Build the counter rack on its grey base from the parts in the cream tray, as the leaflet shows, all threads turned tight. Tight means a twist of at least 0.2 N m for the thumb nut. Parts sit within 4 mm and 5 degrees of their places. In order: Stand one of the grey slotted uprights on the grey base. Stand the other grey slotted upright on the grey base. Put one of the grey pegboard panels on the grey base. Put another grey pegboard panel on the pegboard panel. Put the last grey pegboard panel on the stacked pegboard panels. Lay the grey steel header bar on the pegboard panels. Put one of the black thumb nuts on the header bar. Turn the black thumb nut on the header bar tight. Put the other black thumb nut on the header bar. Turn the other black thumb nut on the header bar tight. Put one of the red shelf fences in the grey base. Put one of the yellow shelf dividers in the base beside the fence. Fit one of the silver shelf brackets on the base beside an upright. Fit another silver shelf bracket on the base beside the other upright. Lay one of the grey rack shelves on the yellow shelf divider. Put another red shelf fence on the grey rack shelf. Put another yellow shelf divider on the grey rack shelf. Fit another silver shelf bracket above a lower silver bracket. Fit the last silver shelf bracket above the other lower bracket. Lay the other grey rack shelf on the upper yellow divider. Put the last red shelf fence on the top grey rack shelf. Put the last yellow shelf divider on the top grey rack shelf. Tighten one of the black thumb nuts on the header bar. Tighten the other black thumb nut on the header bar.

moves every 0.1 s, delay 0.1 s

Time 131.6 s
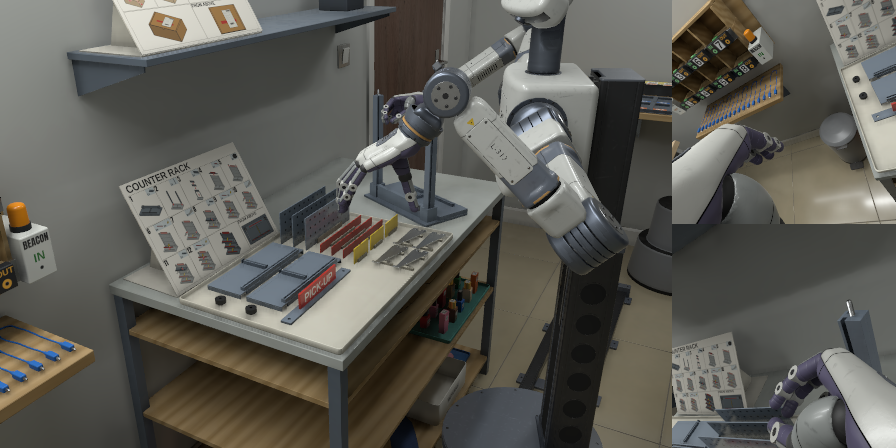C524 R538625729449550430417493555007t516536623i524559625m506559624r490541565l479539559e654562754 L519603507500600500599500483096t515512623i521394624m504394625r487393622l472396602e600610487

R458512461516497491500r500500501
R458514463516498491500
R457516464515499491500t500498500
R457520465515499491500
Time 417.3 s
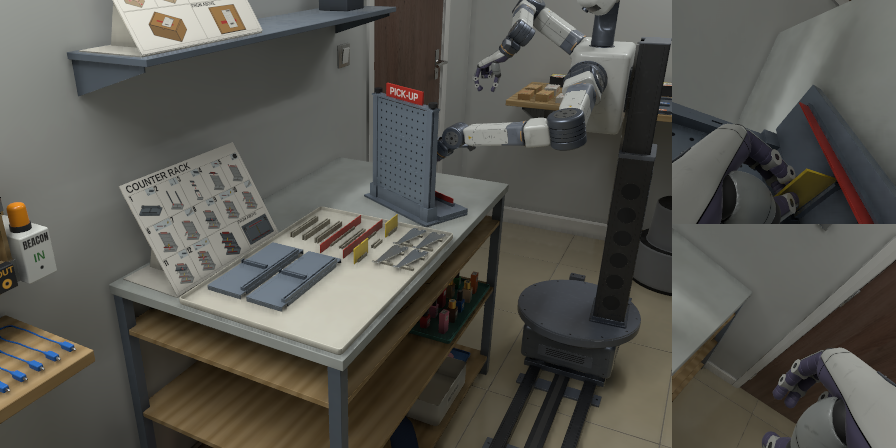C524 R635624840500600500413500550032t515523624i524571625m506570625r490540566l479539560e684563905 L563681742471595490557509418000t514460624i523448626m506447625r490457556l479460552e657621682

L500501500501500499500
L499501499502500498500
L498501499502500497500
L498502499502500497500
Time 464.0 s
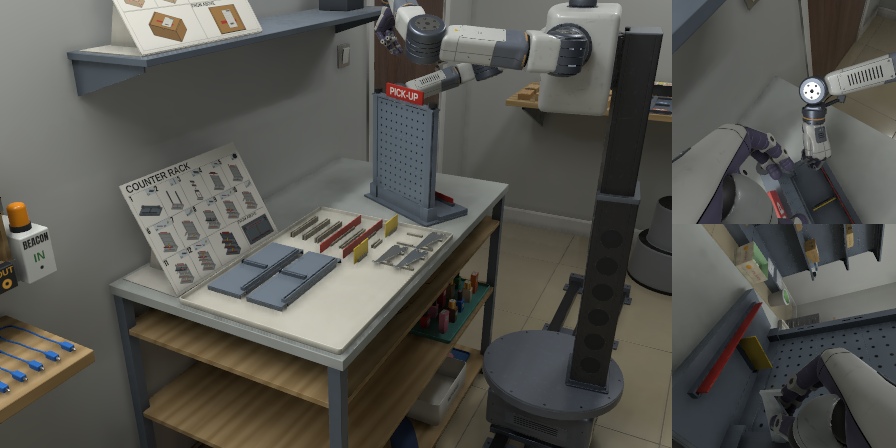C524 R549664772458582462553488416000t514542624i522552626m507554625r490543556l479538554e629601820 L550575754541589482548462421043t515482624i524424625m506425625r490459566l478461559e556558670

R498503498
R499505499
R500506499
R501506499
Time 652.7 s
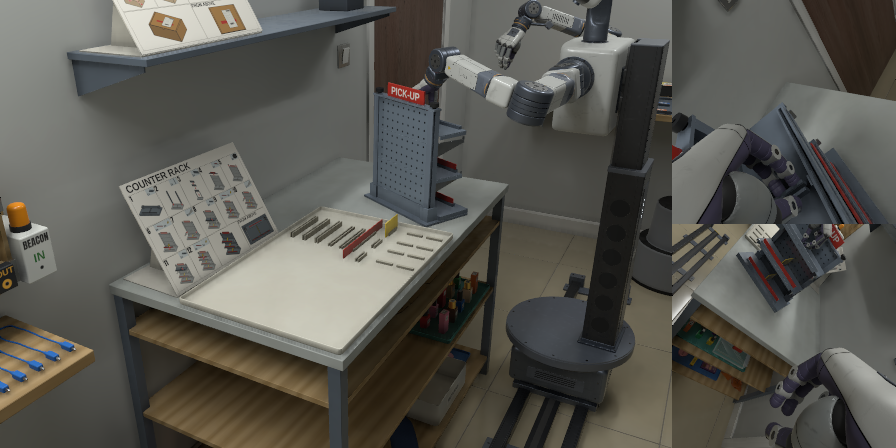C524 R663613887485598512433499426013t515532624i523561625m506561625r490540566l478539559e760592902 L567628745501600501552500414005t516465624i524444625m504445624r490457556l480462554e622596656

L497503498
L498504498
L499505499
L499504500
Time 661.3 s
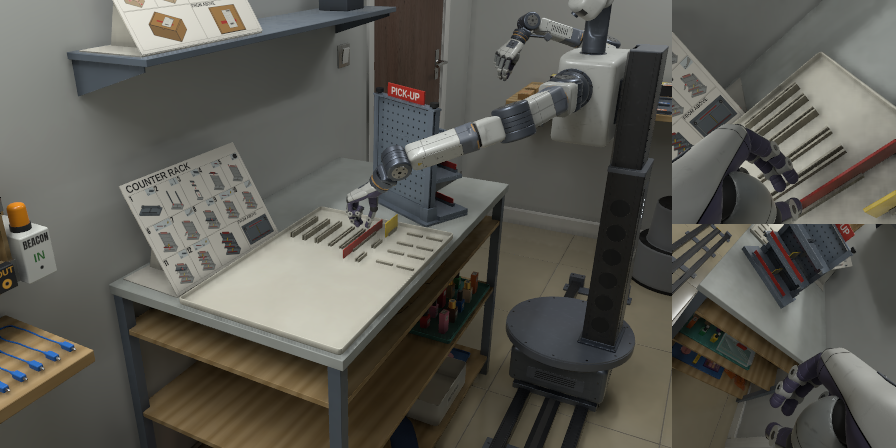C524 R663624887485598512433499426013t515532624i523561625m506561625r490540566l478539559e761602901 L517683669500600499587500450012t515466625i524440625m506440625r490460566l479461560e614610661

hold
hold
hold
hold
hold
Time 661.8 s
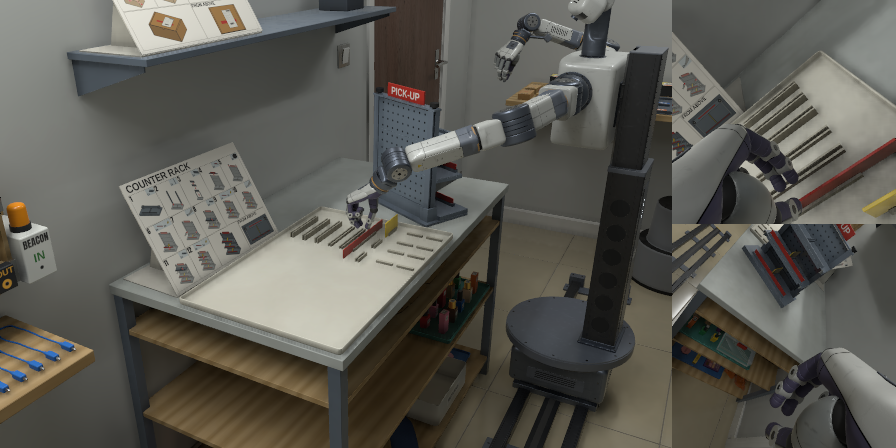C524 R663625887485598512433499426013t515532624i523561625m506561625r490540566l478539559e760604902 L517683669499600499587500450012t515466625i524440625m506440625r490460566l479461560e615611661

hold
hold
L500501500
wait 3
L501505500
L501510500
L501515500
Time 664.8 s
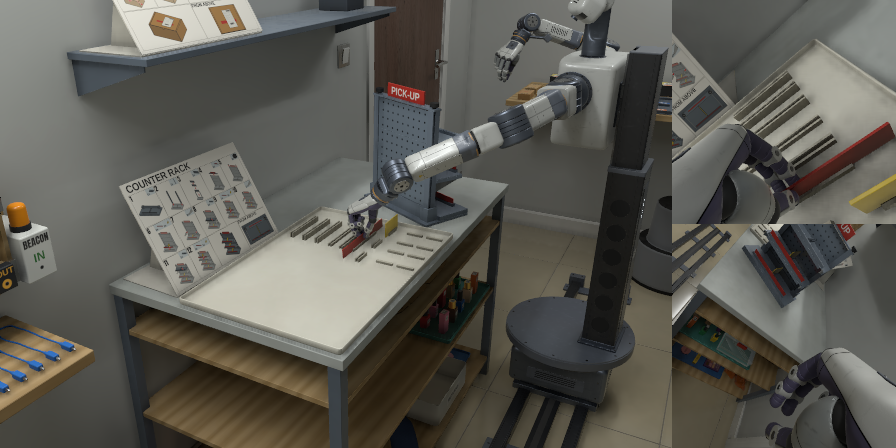C524 R663625887485598512433499426013t515532624i523561625m506561625r490540566l478539559e760604902 L518690669499600500587501451000t515458624i524446625m505446625r490460561l479460555e613613663

L500485500r500499497l500500498
L500487500
L500493501
Lr499499499l500499499
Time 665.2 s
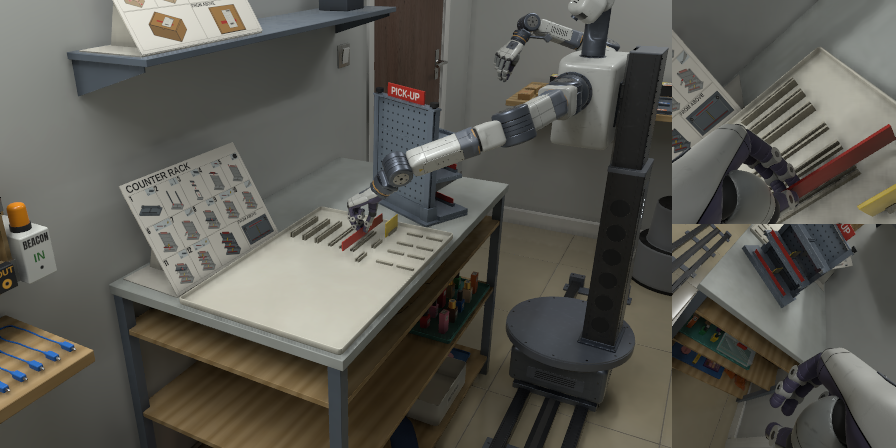C524 R663625887485598512433499426013t515532624i523561625m506561625r490540566l478539559e760604902 L518685669498600500587501451000t514459624i524446626m505446625r491459558l479460553e615612661

hold
hold
Lr500499499l501501501
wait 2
Ll501501501
hold
Ll501501501
hold
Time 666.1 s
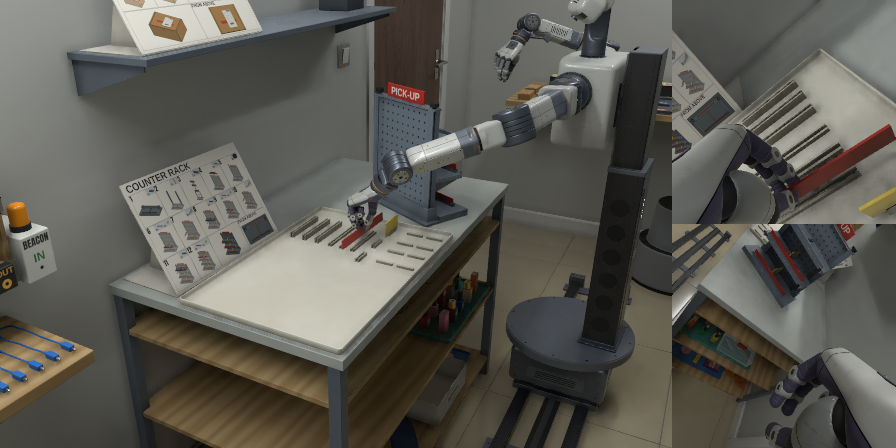C524 R663625887485598512433499426013t515532624i523561625m506561625r490540566l478539559e760604902 L517685669499600500587501451000t514459624i524446626m505446625r490458556l479462554e615612661

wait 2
R500498500 L500498500
R500493500e500493500 L500493499e499493500
R500485500e500484500 L500485499e499485501
R500478500e501476500 L500477500e499476501
R500473500e500473500 L501472501e500474500
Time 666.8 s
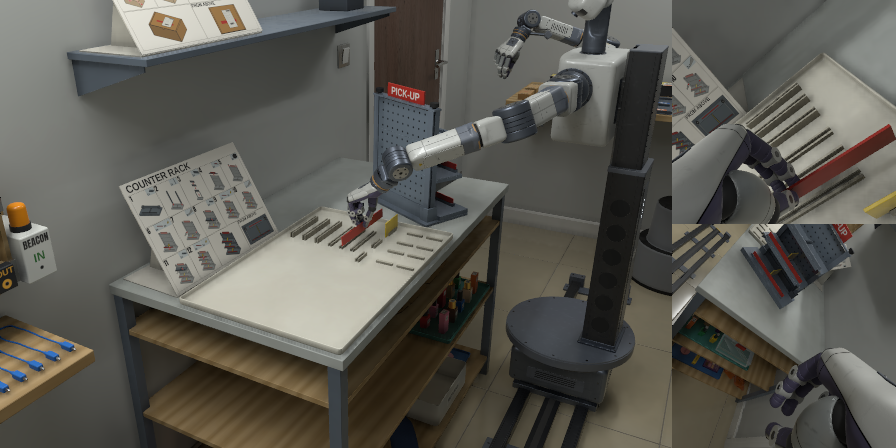C524 R663621887485598512433499426013t515532624i523561625m506561625r490540566l478539559e760601902 L517681669499600500587501451000t514459624i524446626m505446625r490458556l479462554e615609661

R500468500e498472500 L500467501e502473499
R500470500e498474500 L501470499e501475499
R500475500e500476500 L500475500e500476500
R500477500e500477500 L500478500e499477501
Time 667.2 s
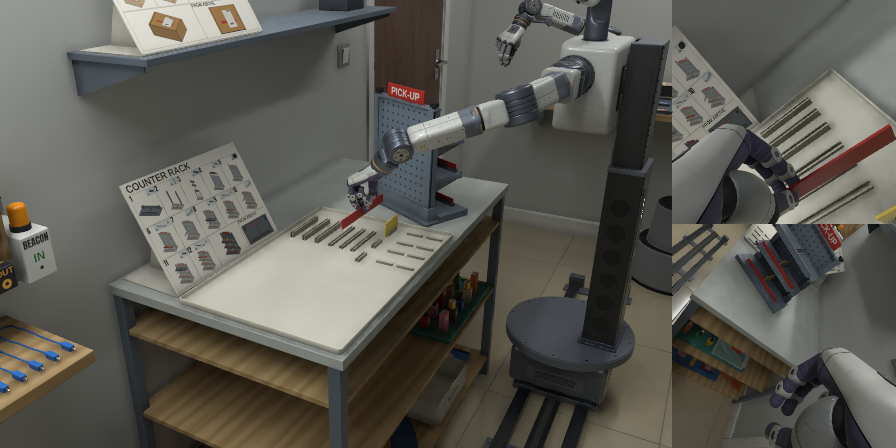C524 R663609887485598512433499426013t515532624i523561625m506561625r490540566l478539559e760590902 L517669669498600500587501451000t514459624i524446626m505446625r490458556l479462554e615599661

R500478500e500477500 L500478500e499477501
R500476500e500476500 L500476500e499476500
R500477500e501476500 L501477500e499476501
R500480500e502476499 L500481500e498476502
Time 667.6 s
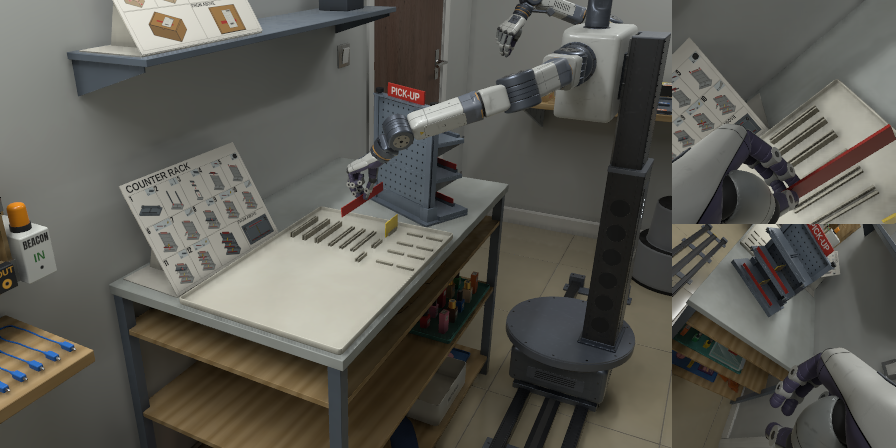C524 R663600887485598512433499426013t515532624i523561625m506561625r490540566l478539559e760581902 L517660669499600500587501451000t514459624i524446626m505446625r490458556l479462554e615589661

R500489500e502484499 L500488500e498483502
hold
hold
hold
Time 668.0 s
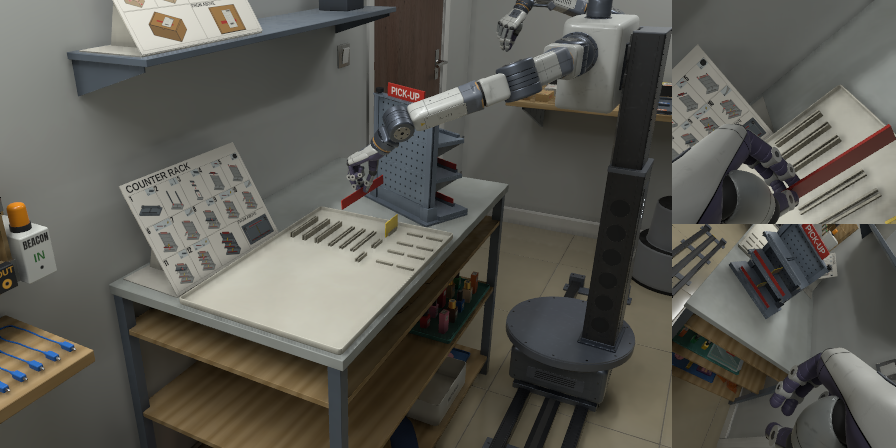C524 R663596887485598512433499426013t515532624i523561625m506561625r490540566l478539559e760575902 L517656669499600500587501451000t514459624i524446626m505446625r490458556l479462554e615582661

hold
hold
L503494500500502500500
L505488501501504500500
L510476502502508500500
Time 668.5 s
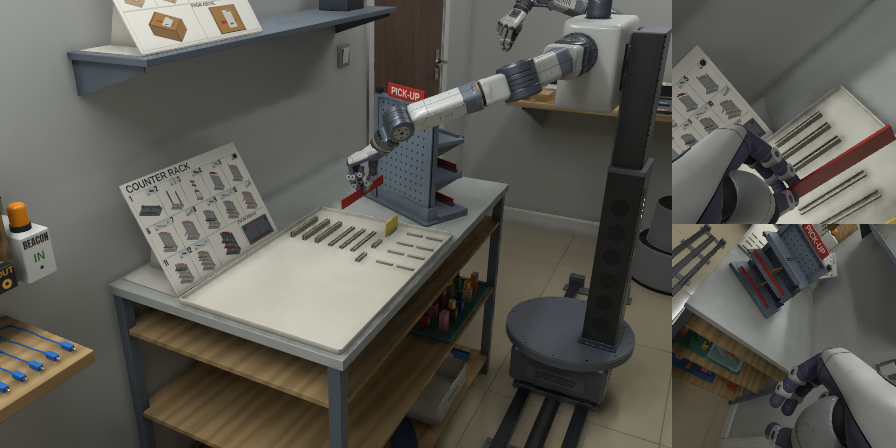C524 R663596887485598512433499426013t515532624i523561625m506561625r490540566l478539559e760575902 L518655669499600500587501450000t514459624i524446626m505446625r490458556l479462554e615582661

L515465503503511501500
L520455504503515501500
L523450506504517501500
L524447509504519501500
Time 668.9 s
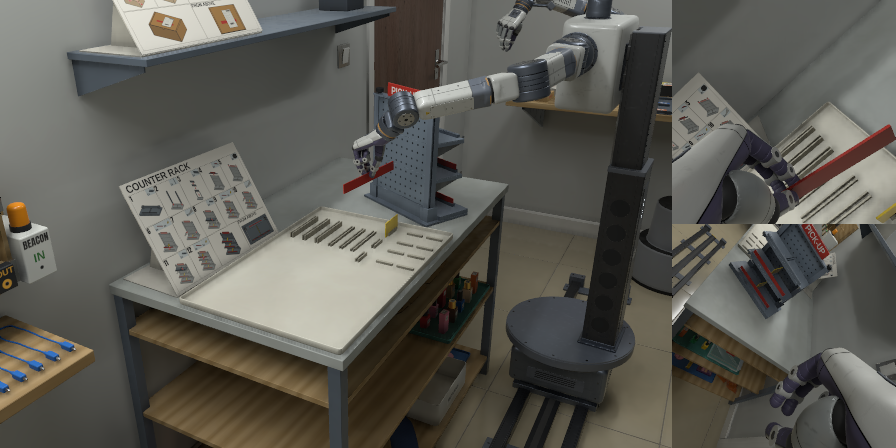C524 R663596887485598512433499426013t515532624i523561625m506561625r490540566l478539559e760575902 L524640671498600504577504437000t514459624i524446626m505446625r490458556l479462554e623582656

L525449511504519501500
L525451514504520501500
L526452515505520501500
L526454518504520501500
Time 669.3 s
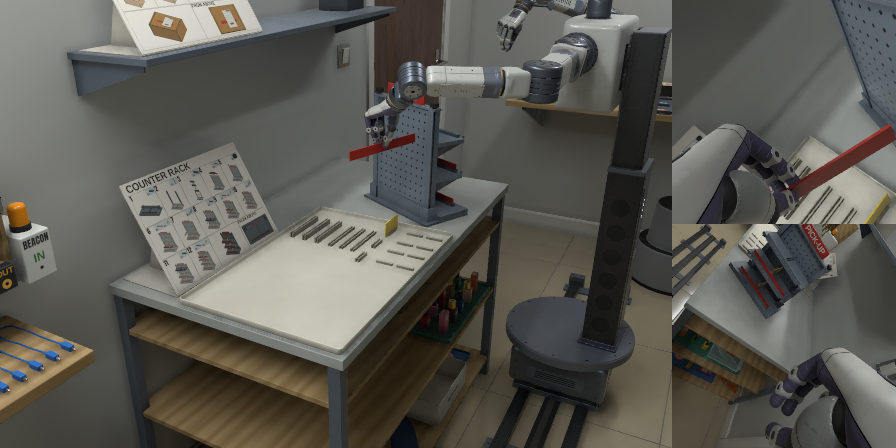C524 R663596887485598512433499426013t515532624i523561625m506561625r490540566l478539559e760575902 L533623675497600509561509421000t514459624i524446626m505446625r490458556l479462554e627582653

L527457520504520501500e500502501
L527460523504521502500e498502501
L527463525504521502500e497502502
L526467528503520502500
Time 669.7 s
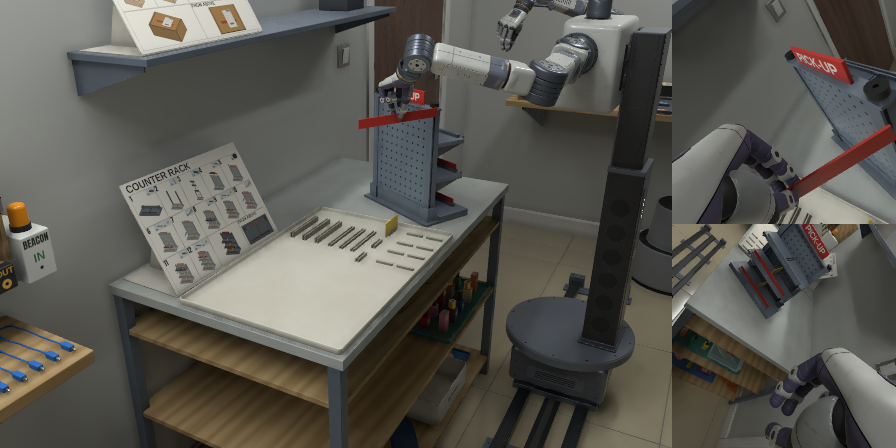C524 R663596887485598512433499426013t515532624i523561625m506561625r490540566l478539559e760575902 L544604683498599515534515407000t514459624i524446626m505446625r490458556l479462554e628583653

L526470530503520502500
L526474532503520502500
L526477533503520502500
L526481535502520502500
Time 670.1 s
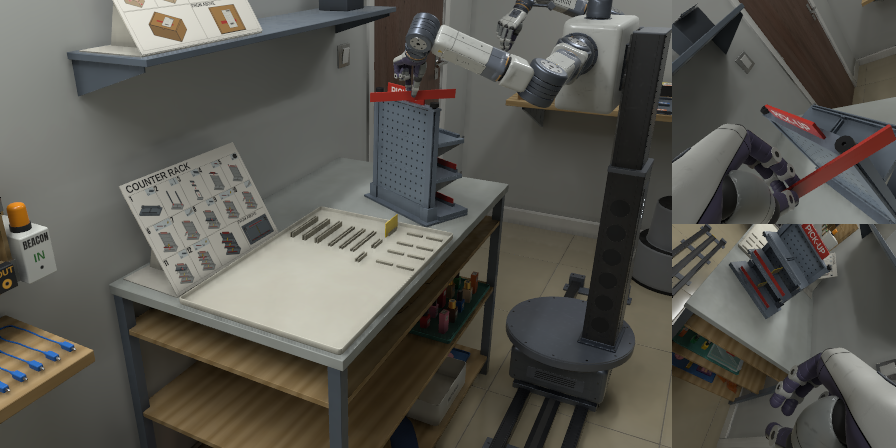C524 R663596887485598512433499426013t515532624i523561625m506561625r490540566l478539559e760575902 L554594694499598519511519402000t514459624i524446626m505446625r490458556l479462554e627583653

L525485537502520503500
L524490539501520503500
L523495539501520503500
L522500541501520503500
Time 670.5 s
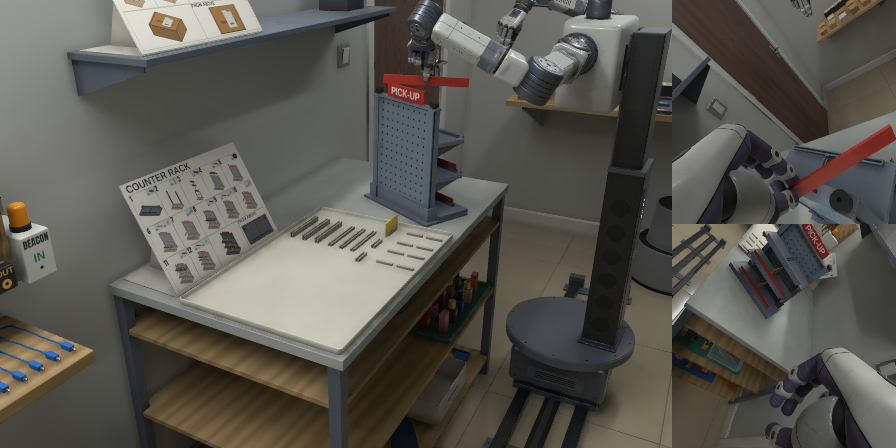C524 R663596887485598512433499426013t515532624i523561625m506561625r490540566l478539559e760575902 L564587708500598521483521404000t514459624i524446626m505446625r490458556l479462554e625581655

L520504542500520503500
L518510543499520503500
L516516542499520504500
L514523541498520504500
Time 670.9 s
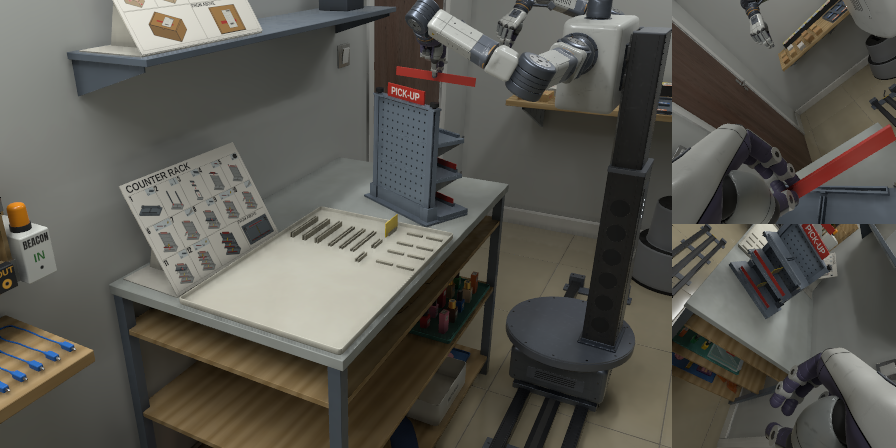C524 R663596887485598512433499426013t515532624i523561625m506561625r490540566l478539559e760575902 L572589724501598520457519412000t514459624i524446626m505446625r490458556l479462554e620579657

L511529540497519503500
L506535536496518502500
L502540531496517502500e479494520
L498542525495516502500
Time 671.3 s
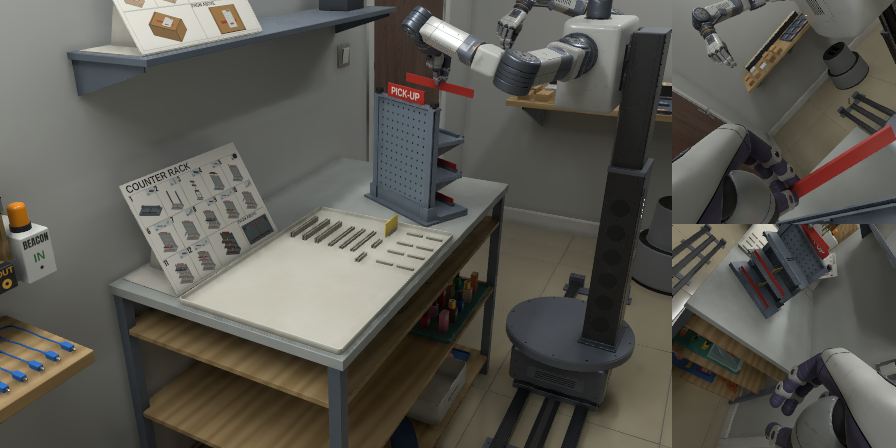C524 R663596887485598512433499426013t515532624i523561625m506561625r490540566l478539559e760575902 L576600740502599516434513426000t514459624i524446626m505446625r490458556l479462554e612578663

L495540518495514502500
L493536511495511501500
L493531507496508501500
L494525503497505500500
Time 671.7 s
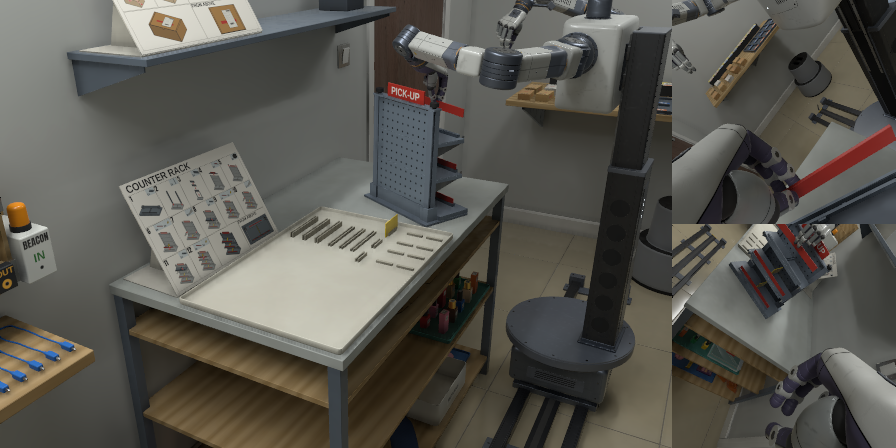C524 R663596887485598512433499426013t515532624i523561625m506561625r490540566l478539559e760575902 L575617748502600507420506440000t514459624i524446626m505446625r490458556l479462554e603577672

L496520501498503500500
L498514500
L499509500
hold
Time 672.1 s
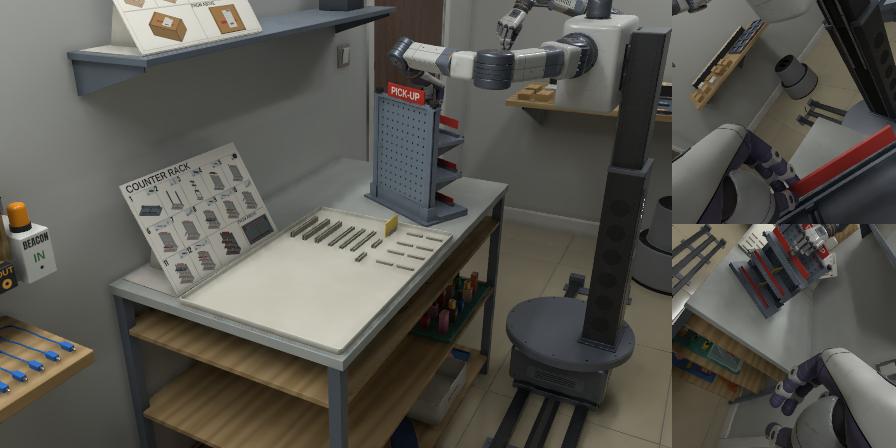C524 R663596887485598512433499426013t515532624i523561625m506561625r490540566l478539559e760575902 L573624748502600505418505443000t514459624i524446626m505446625r490458556l479462554e602578674

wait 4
L500499500
hold
hold
hold
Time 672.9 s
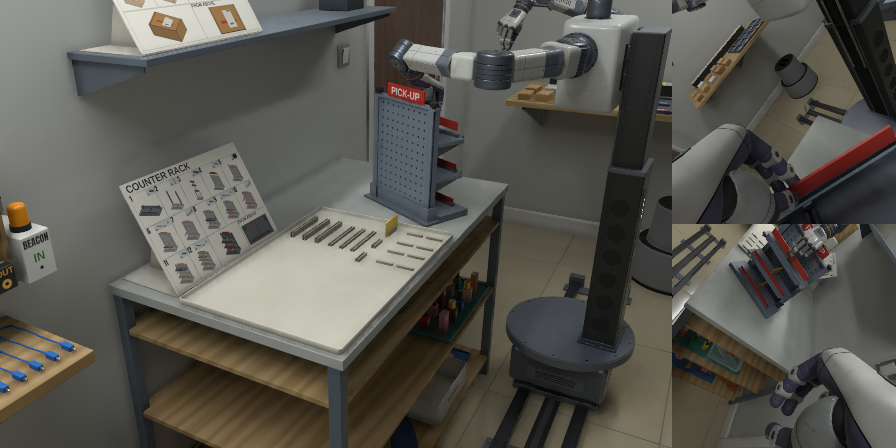C524 R663596887485598512433499426013t515532624i523561625m506561625r490540566l478539559e760575902 L573625748502600505418505443000t514459624i524446626m505446625r490458556l479462554e602578674

L501501500
L502503501
L502504501
L501505500
L500505500
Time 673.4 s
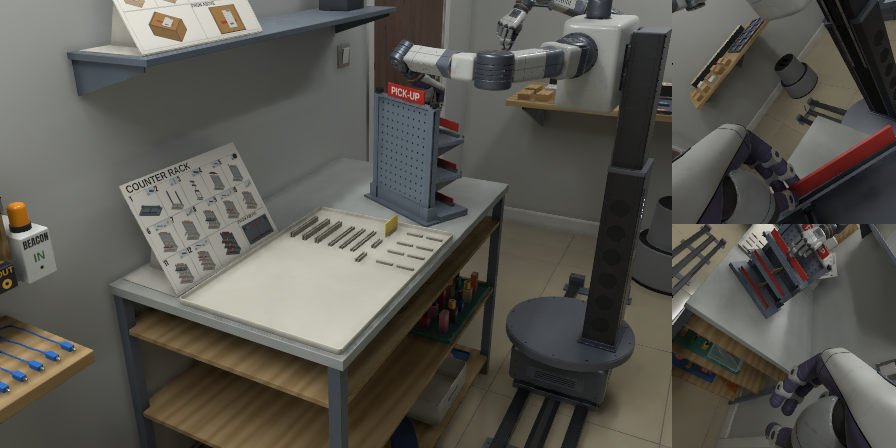C524 R663596887485598512433499426013t515532624i523561625m506561625r490540566l478539559e760575902 L574626748502600505418505443000t514459624i524446626m505446625r490458556l479462554e602578674

L500506500
L500505500
L500503499499500501500
L500502499498500501500
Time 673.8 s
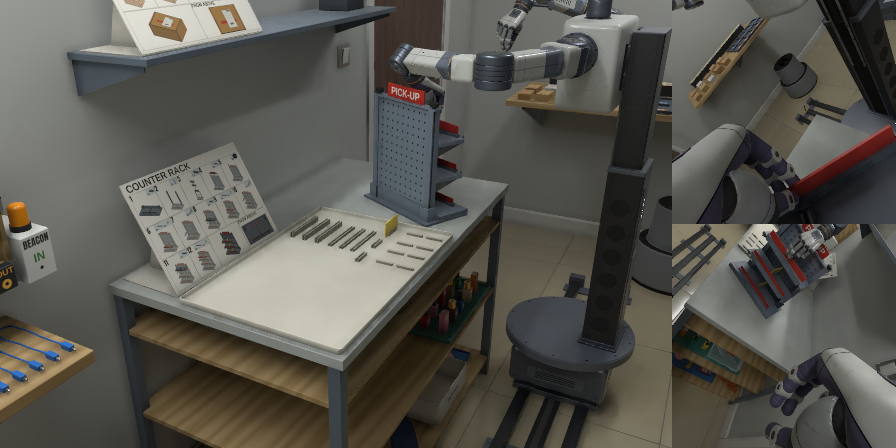C524 R663596887485598512433499426013t515532624i523561625m506561625r490540566l478539559e760575902 L574628748502600505418505443000t514459624i524446626m505446625r490458556l479462554e602579674

L500502500498500500500
L500502501498500499500
L499502501498500499500
L499503501
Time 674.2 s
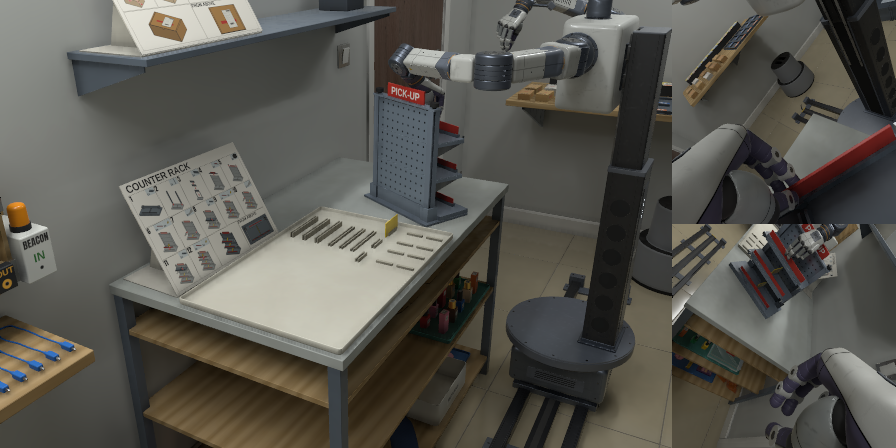C524 R663596887485598512433499426013t515532624i523561625m506561625r490540566l478539559e760575902 L574629748502600502418503443000t514459624i524446626m505446625r490458556l479462554e601579675

L500504500
L500505500e500497501
L500505499
L499504500
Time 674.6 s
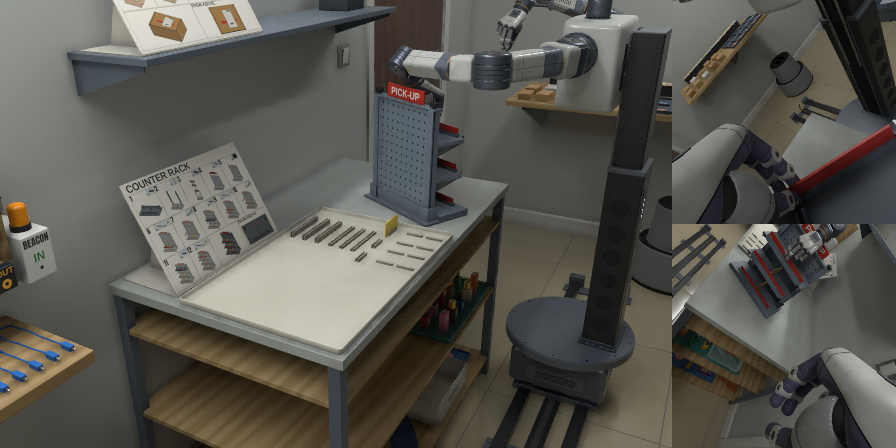C524 R663596887485598512433499426013t515532624i523561625m506561625r490540566l478539559e760575902 L574631748502600501418503443000t514459624i524446626m505446625r490458556l479462554e601579675

hold
hold
hold
Lt501490497i499505498m500505498
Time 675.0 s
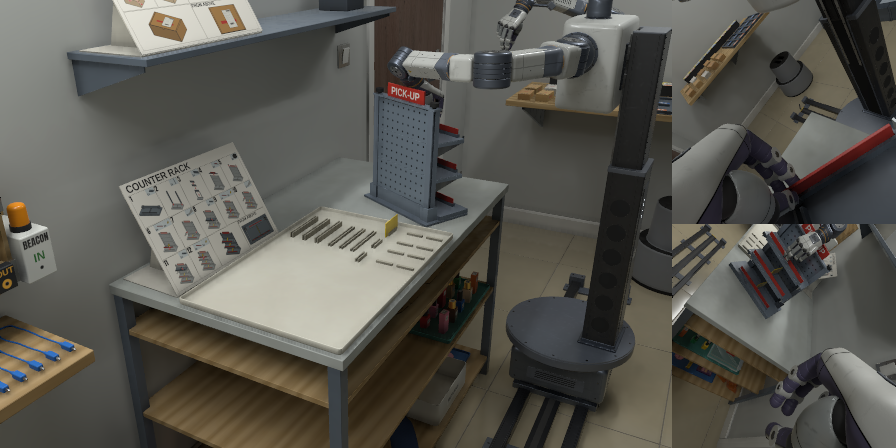C524 R663596887485598512433499426013t515532624i523561625m506561625r490540566l478539559e760575902 L573631748502600501418503443000t514458624i524446626m505446625r490458556l479462554e601578675

Lt500501500i500501500m500501500
Lt500502500i500498500m500498500
Lt500504500i500496500m500496500
Lt500507499i500492500m500493499r500501502l500500501
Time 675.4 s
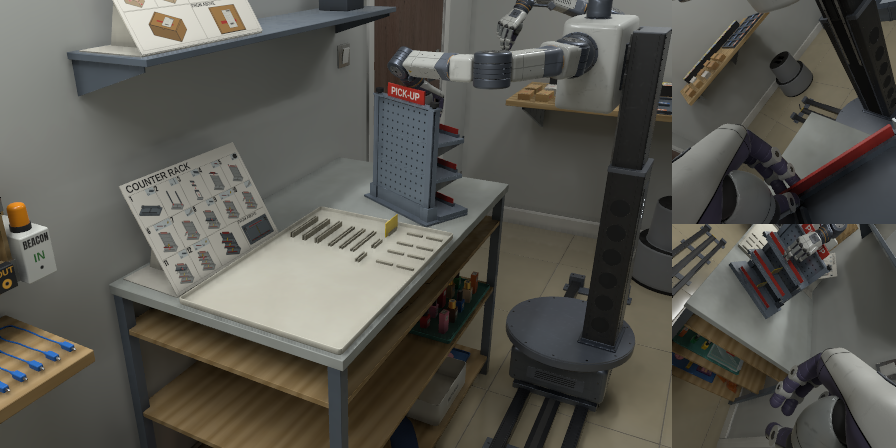C524 R663596887485598512433499426013t515532624i523561625m506561625r490540566l478539559e760575902 L573631748502600501418503443003t514461625i524444626m505443625r490458556l479462554e601578675

Li500494500m500494500l500500502
Lt501505500i500498500m501498500r500501506l500499504
Lt501505501r500501504
Ll500500503
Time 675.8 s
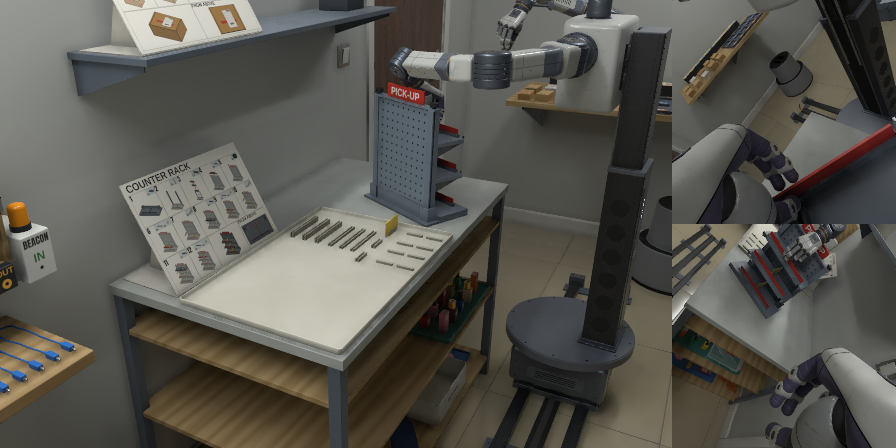C524 R663596887485598512433499426013t515532624i523561625m506561625r490540566l478539559e760575902 L573631748502600501418503443011t515465623i524439626m506439625r490459561l479461557e601578675

Lt501504501r500500502
Lt501504501r500500502l500500502
Lt500505501r500500502
Lr500500502
Lt500507501i500498499m500498500r500500502
L500498499t500507501
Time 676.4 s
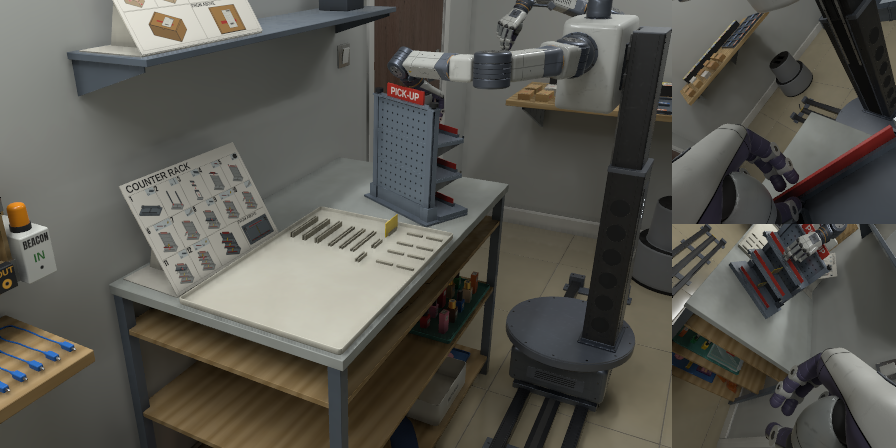C524 R663596887485598512433499426013t515532624i523561625m506561625r490540566l478539559e760575902 L573631748502600501418503443012t515466624i524440626m506439625r490460564l478461560e601578675

L500495499t501507502i500498500
L499489500
L500483501t500501500
L501475503500500499500t500496499
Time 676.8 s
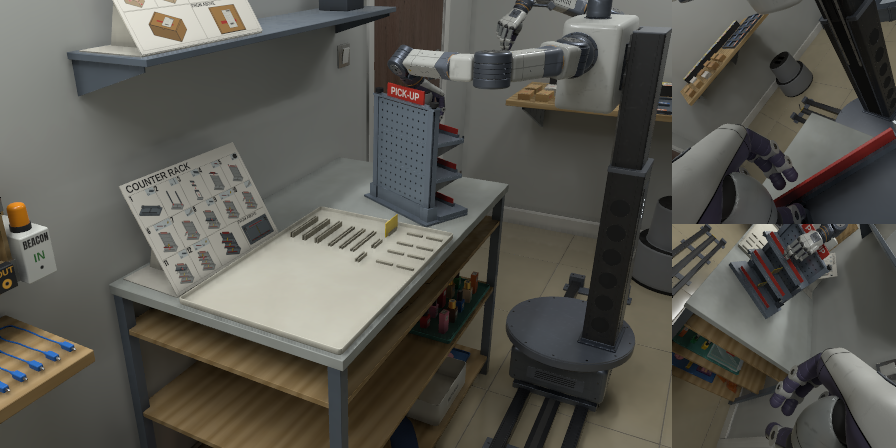C524 R663596887485598512433499426013t515532624i523561625m506561625r490540566l478539559e760575902 L573629748502600501418503443021t516473625i524437625m506437625r490460566l478461560e601578675

L503470505501501498500
L505462508502501497500
L507457510503502496500
L510453512504503495500e496488507
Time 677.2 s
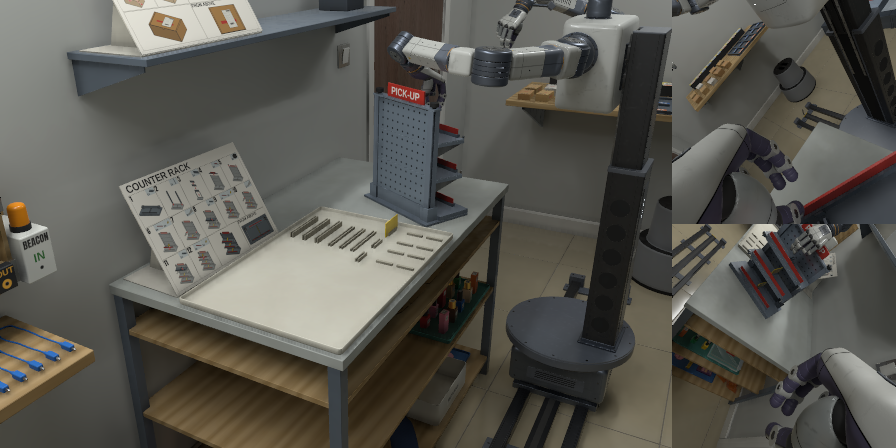C524 R663596887485598512433499426013t515532624i523561625m506561625r490540566l478539559e760575902 L574618750505600503417505444017t516470625i524437626m506437625r490460566l478461560e600576676

L513451515505504494500
L518452519506505494500t499499500
L521457521507506494500
L524468522508507495500
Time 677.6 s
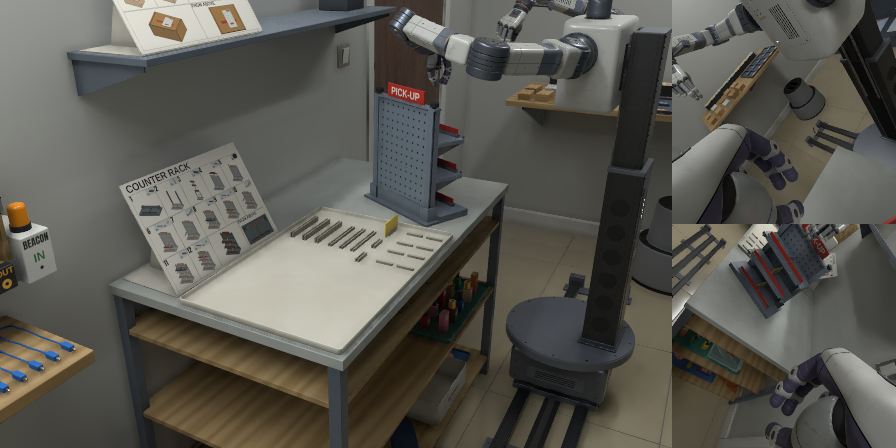C524 R663596887485598512433499426013t515532624i523561625m506561625r490540566l478539559e760575902 L580599756512599509416515448017t515469624i524437626m506437625r490460566l478461560e598571680

L524480521508507496500
L520492516506506498500
L514499510504504499500e500496501
L507501505e501498499
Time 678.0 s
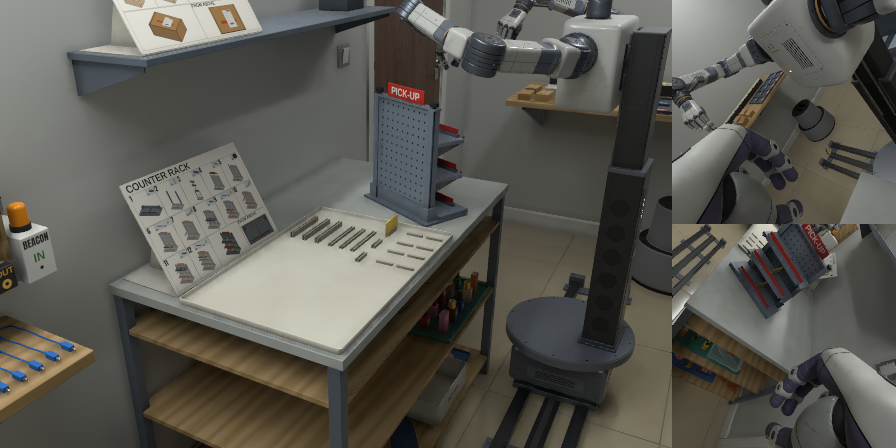C524 R663596887485598512433499426013t515532624i523561625m506561625r490540566l478539559e760575902 L589589764518597517412523458016t515469624i524437626m506437625r490460566l478461560e596570683

L502501502
hold
hold
hold
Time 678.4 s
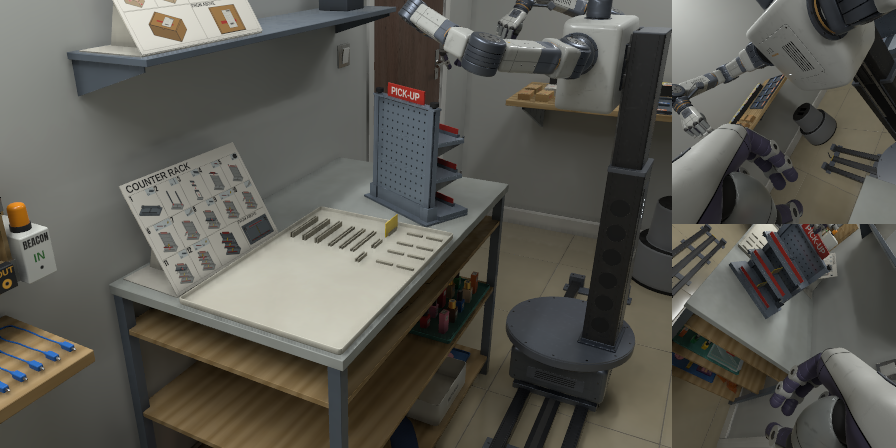C524 R663596887485598512433499426013t515532624i523561625m506561625r490540566l478539559e760575902 L591589766519597518412525460016t515469624i524437626m506437625r490460566l478461560e596569683

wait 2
B500503498
B500508496
B499515493
B499521490
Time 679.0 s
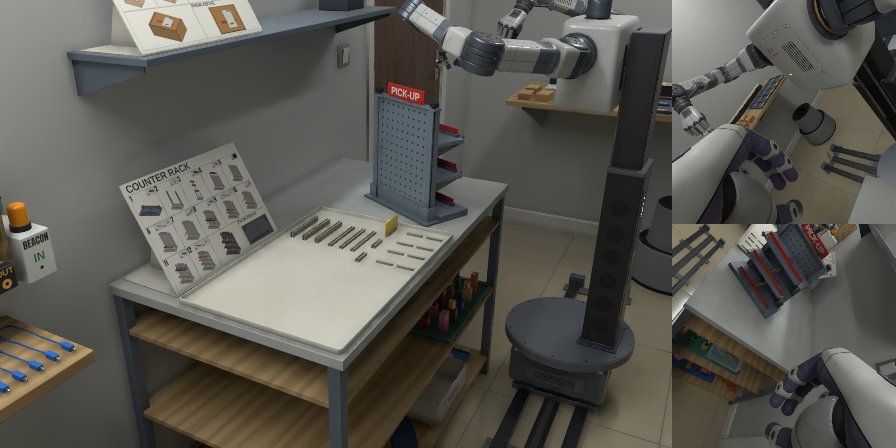C524 R663596886485598512433499426013t515532624i523561625m506561625r490540566l478539559e760575900 L590589765519597518411524461016t515469624i524437626m506437625r490460566l478461560e595569682

B499528486
B497534483
B496539481
B497544479
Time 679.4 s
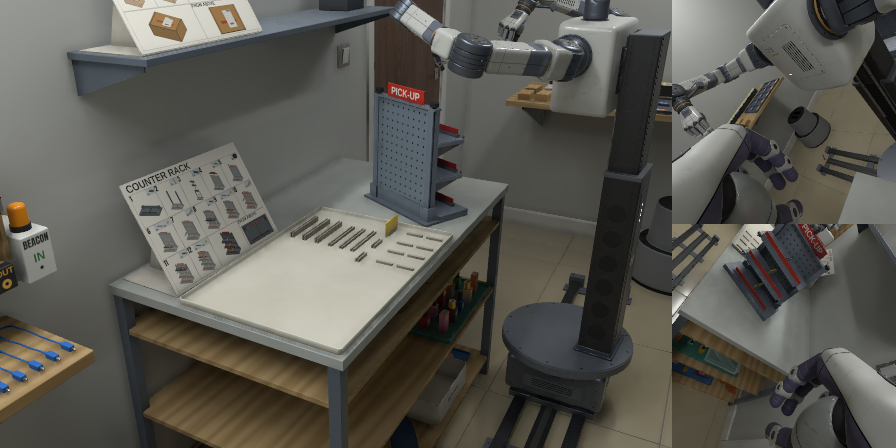C524 R662596877485598513429499429013t515532624i523561625m506561625r490540566l478539559e760575888 L584590759520597517410524465016t515469624i524437626m506437625r490460566l478461560e586569677

B496549476
B493553473
B491557471
B490561470
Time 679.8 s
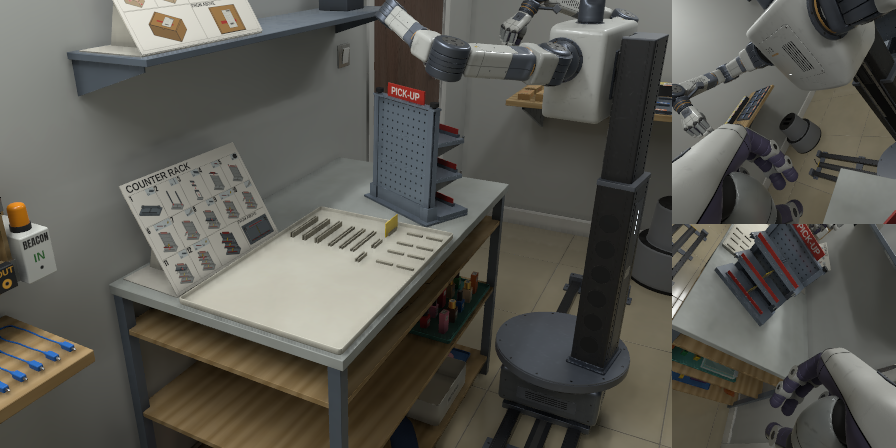C524 R660596861486598514424499435013t515532624i523561625m506561625r490540566l478539559e759575866 L573590750521597515407525471016t515469624i524437626m506437625r490460566l478461560e571569668

B488565469
B486568467
B484569466
B482570465
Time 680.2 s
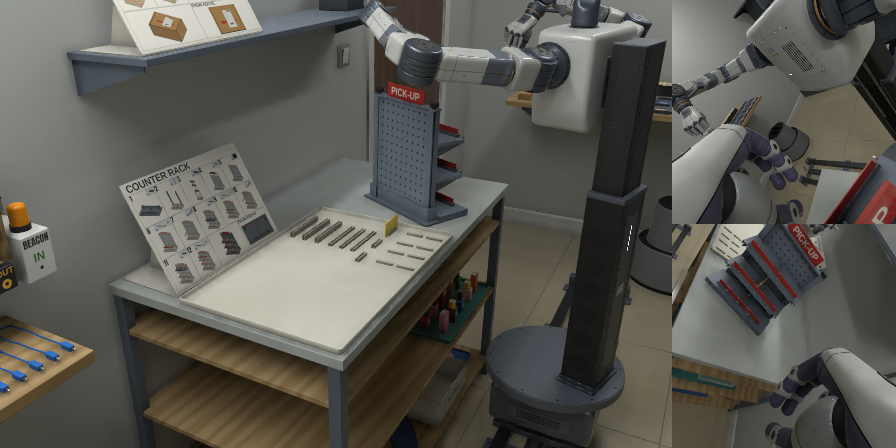C524 R658596839488598515419499442013t515532624i523561625m506561625r490540566l478539559e757575836 L561590736522597514405525480016t515469624i524437626m506437625r490460566l478461560e551569656

B480572464
B477571464
B475570464
B474570465
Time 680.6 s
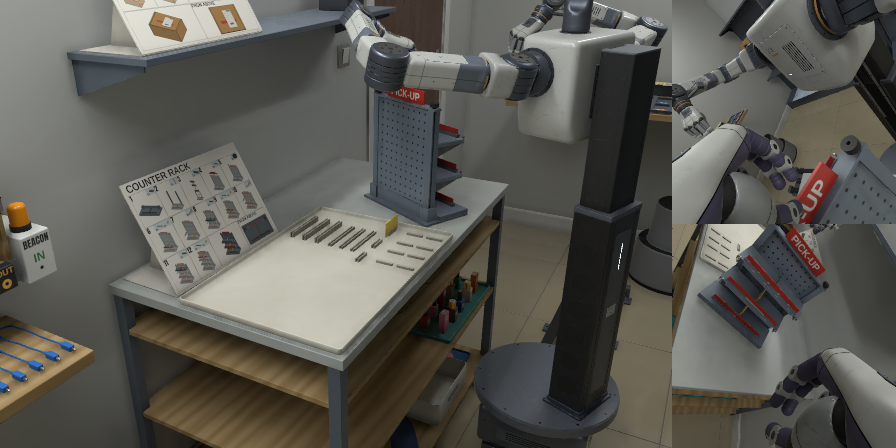C524 R656596813489598517413499451013t515532624i523561625m506561625r490540566l478539559e754575800 L549590721524597511404525491016t515469624i524437626m506437625r490460566l478461560e530569643

L500500500 B473568465
B472565466
B471562467
B471557469
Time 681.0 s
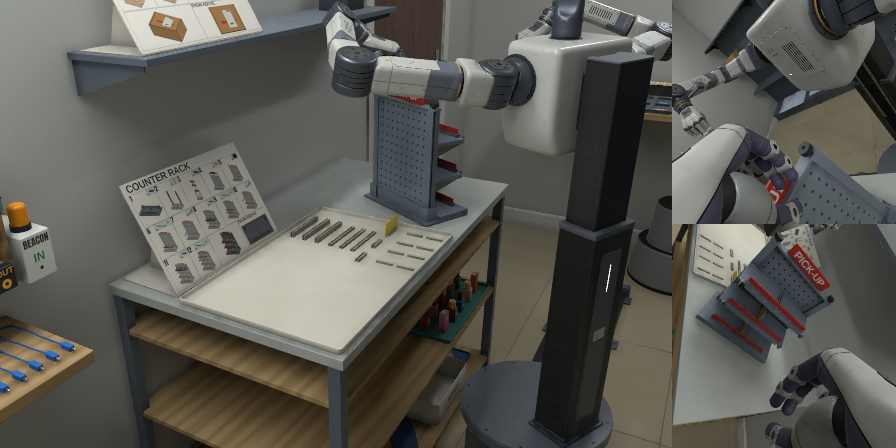C524 R654596786491598518408499460013t515532624i523561625m506561625r490540566l478539559e750575763 L538590706525597509403525501016t515469624i524437626m506437625r490460566l478461560e511569630

B471554470
B472550472
B473546474
B474541476
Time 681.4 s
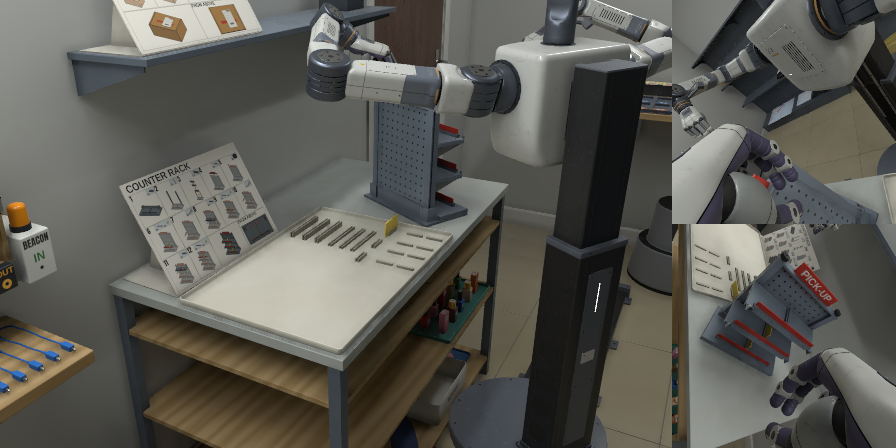C524 R653596763493598519405499468013t515532624i523561625m506561625r490540566l478539559e746575730 L531589693525597507403525509016t515469624i524437626m506437625r490460566l478461560e496569619

B476536479
B479532481
B482527484
B485521487
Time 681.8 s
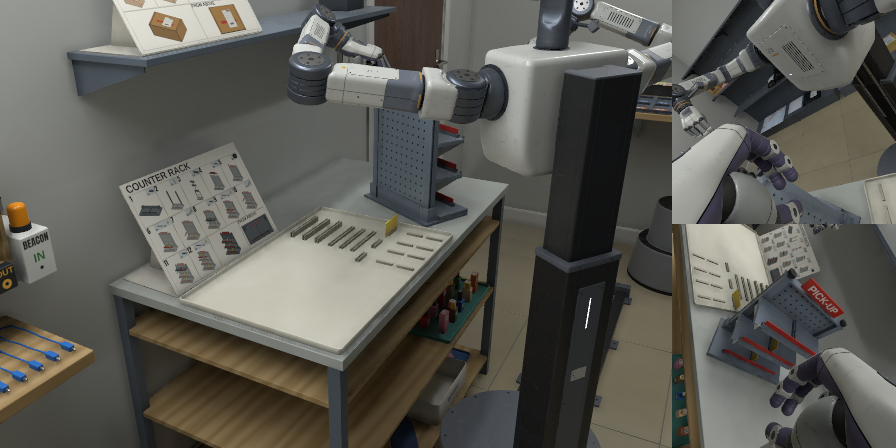C524 R652595745494598519403499474013t515532624i523561625m506561625r490540566l478539559e742575707 L526589683526597505404525515016t515469624i524437626m506437625r490460566l478461560e486569612

B488516490
B492511493
B496506496
hold
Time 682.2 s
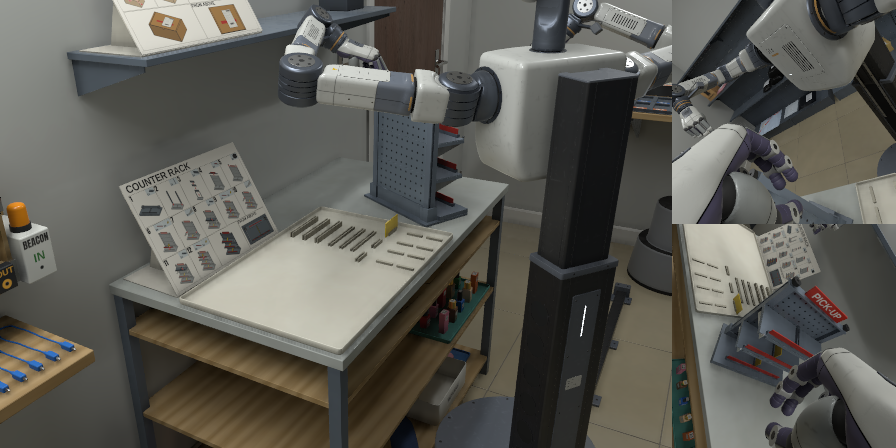C524 R652595738494598519403499477013t515532624i523561625m506561625r490540566l478539559e740575695 L523589679526597504405525518016t515469624i524437626m506437625r490460566l478461560e481569609

hold
hold
hold
hold
